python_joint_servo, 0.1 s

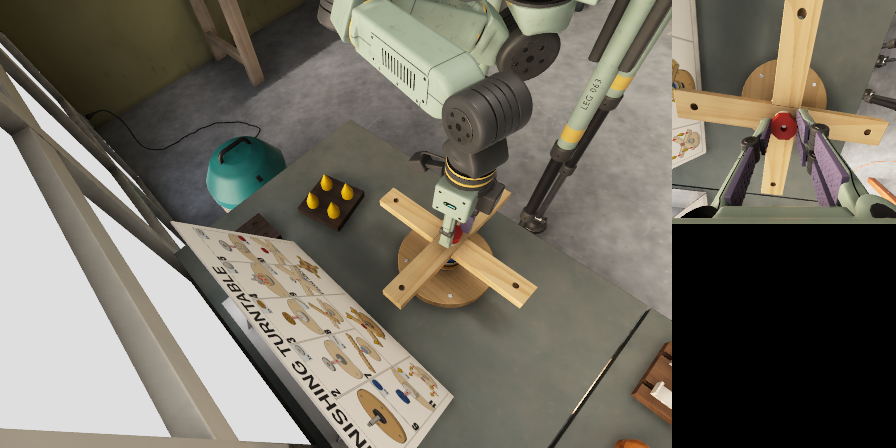R joints 42 113 -78 115 -64 91 157, 614 147 131, 0 -1 -100, -99 -15 0, 31. Torso joints 568. Base. Camera 914 292 661, -27 -47 -84, -73 67 -14
arm.servo_j([0.725, 1.975, -1.355, 1.999, -1.120, 1.593, 2.741])
arm.gripper.move(0.031)
torso.move(0.568)
base.move(0.000, 0.000, 0.000)

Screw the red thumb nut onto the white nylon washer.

arm.servo_j([0.729, 1.981, -1.356, 2.007, -1.124, 1.583, 2.768])
arm.gripper.move(0.021)
